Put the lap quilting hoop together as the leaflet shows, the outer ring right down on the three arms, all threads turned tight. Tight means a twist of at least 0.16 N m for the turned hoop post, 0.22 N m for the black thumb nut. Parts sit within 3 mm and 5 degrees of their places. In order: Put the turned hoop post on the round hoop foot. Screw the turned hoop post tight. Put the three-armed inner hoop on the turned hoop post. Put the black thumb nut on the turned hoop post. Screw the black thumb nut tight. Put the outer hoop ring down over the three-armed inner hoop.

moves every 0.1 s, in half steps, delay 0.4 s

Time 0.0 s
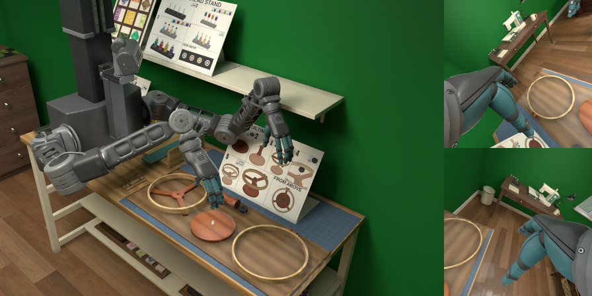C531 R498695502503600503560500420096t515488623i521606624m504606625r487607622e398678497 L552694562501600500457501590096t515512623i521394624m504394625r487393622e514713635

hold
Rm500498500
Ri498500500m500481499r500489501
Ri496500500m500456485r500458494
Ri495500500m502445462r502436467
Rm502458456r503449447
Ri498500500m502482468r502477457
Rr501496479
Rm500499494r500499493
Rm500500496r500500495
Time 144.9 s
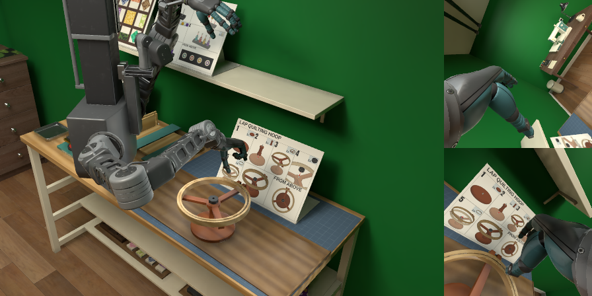C531 R521717578531595501570476567047t515504624i515589625m506543574r490540566e447677482 L505596575557582500447537577096t515512623i521394624m504394625r487393622e448627657

R500500500
hold
hold
hold
hold
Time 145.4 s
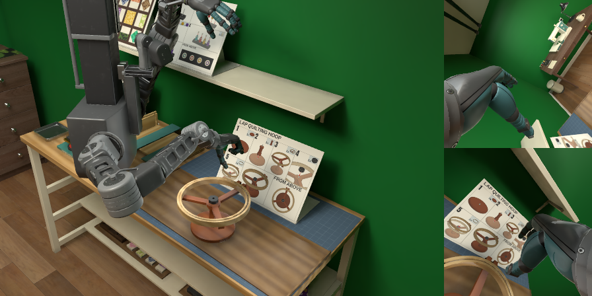C531 R518712577536593509567467566047t515504624i515589625m506543574r490540566e440680478 L505596575557582500447537577096t515512623i521394624m504394625r487393622e448627657

hold
hold
hold
hold
hold
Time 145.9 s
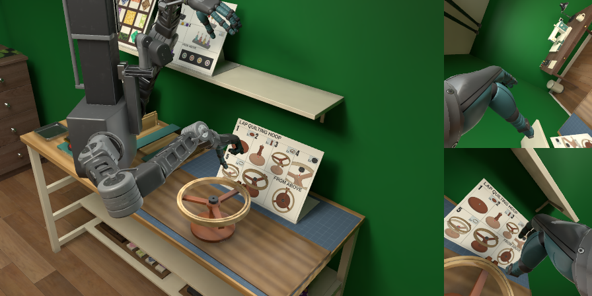C531 R518712577536593509567467566047t515504624i515589625m506543574r490540566e440680478 L505596575557582500447537577096t515512623i521394624m504394625r487393622e447627657

hold
hold
hold
hold
hold
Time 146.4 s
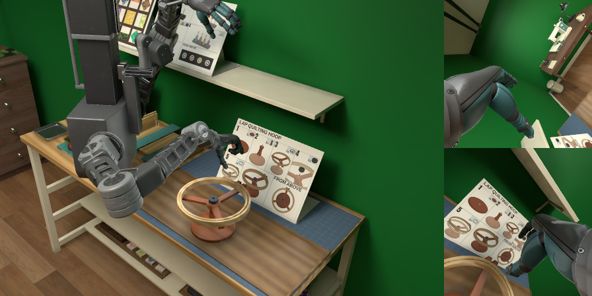C531 R518712577536593509567467566047t515504624i515589625m506543574r490540566e440680478 L505596575557582500447537577096t515512623i521394624m504394625r487393622e448627657

done
